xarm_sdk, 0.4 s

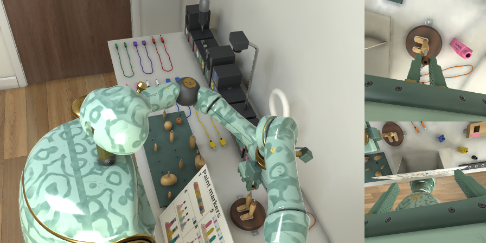R 411 -131 455, 0 0 -100, 0 -100 0, 110. L 538 63 155, 0 0 -100, 100 -8 0, 16. Base. Camera 1 -618 1322, 26 64 -72, 94 -33 4
right.set_servo_cartesian([411.5, -131.1, 455.3, 179.9, 0.2, 0.1])
right.set_gripper_position(850)
left.set_servo_cartesian([537.6, 62.6, 154.7, 179.7, -0.1, 85.7])
left.set_gripper_position(126)
base.move(0.0, 0.0, 0.0)

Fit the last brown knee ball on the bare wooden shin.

right.set_servo_cartesian([411.6, -131.1, 455.2, 179.9, 0.2, 0.1])
left.set_servo_cartesian([537.3, 63.7, 136.3, 179.8, -0.1, 85.6])
left.set_gripper_position(3)
base.move(0.2, -0.1, 0.0)
